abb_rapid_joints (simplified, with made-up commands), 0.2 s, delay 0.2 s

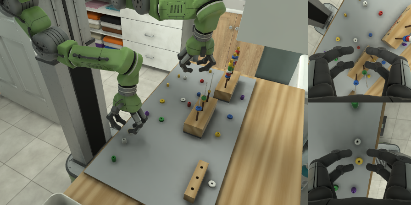R joints -2 -53 77 73 129 118 -46, 361 -233 47, 2 -19 -98, -99 -12 0, 27, tips 18 -22 130, 18 22 131, -18 22 130, -18 -21 130. L joints -25 9 76 20 96 165 -19, 498 37 193, -14 21 -97, 83 56 0, 22, tips 18 19 130, 18 -19 130, -18 -19 130, -18 19 131. Torso joints 796. Base. Camera 713 -689 649, -36 68 -64, 88 47 0
T_ROB_R: MoveAbsJ [-2.4,-53.2,77.3,73.1,129.1,118.4,-45.7], v10, fine, tool0;
T_ROB_R: g_MoveTo 27.4;
T_ROB_R: Set_thumb [18.4,-21.7,130.5];
T_ROB_R: Set_index [18.4,21.7,130.8];
T_ROB_R: Set_middle [-18.4,21.8,130.3];
T_ROB_R: Set_ring [-18.4,-21.1,130.1];
T_ROB_L: MoveAbsJ [-25.2,9.0,76.3,20.4,96.2,165.0,-19.1], v10, fine, tool0;
T_ROB_L: g_MoveTo 22.1;
T_ROB_L: Set_thumb [18.4,18.9,130.3];
T_ROB_L: Set_index [18.4,-19.2,130.4];
T_ROB_L: Set_middle [-18.4,-19.2,130.4];
T_ROB_L: Set_ring [-18.4,19.1,130.6];
Set_torso [796.0];
Set_base [0.0,0.0,0.0];

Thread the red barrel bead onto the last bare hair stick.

T_ROB_R: MoveAbsJ [-2.5,-54.5,79.4,72.3,129.1,118.4,-45.7], v50, fine, tool0;
T_ROB_R: g_MoveTo 27.6;
T_ROB_R: Set_thumb [18.4,-21.8,130.5];
T_ROB_R: Set_index [18.4,21.8,130.7];
T_ROB_R: Set_middle [-18.4,21.9,130.2];
T_ROB_R: Set_ring [-18.4,-20.9,130.0];
T_ROB_L: MoveAbsJ [-23.2,4.9,69.9,27.1,109.5,155.7,7.2], v200, fine, tool0;
T_ROB_L: g_MoveTo 22.3;
T_ROB_L: Set_thumb [18.4,18.8,130.3];
T_ROB_L: Set_index [18.4,-19.1,130.4];
T_ROB_L: Set_middle [-18.4,-19.7,130.2];
T_ROB_L: Set_ring [-18.4,19.0,130.7];
Set_torso [791.3];
Set_base [0.0,0.1,0.0];
